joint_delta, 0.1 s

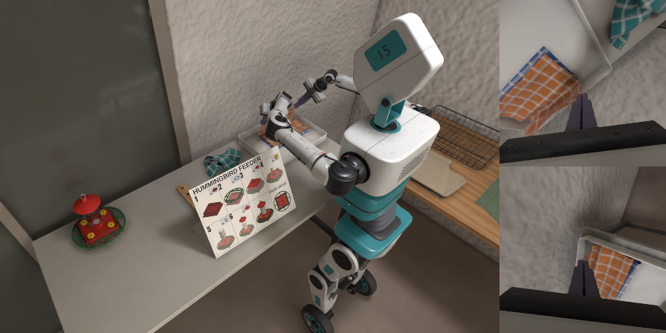R joints 69 43 -63 70 -104 59 -72, 697 -267 125, 53 29 -80, -84 2 -55, 2. L joints 93 0 -106 55 -109 57 -149, 699 -18 125, 57 -6 -82, 48 84 27, 2. Torso joints 399. Base. Camera -314 923 1120, 56 -46 -69, -64 -77 0

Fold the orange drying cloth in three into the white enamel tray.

R484517498530495490515498 L499504494521500508496498
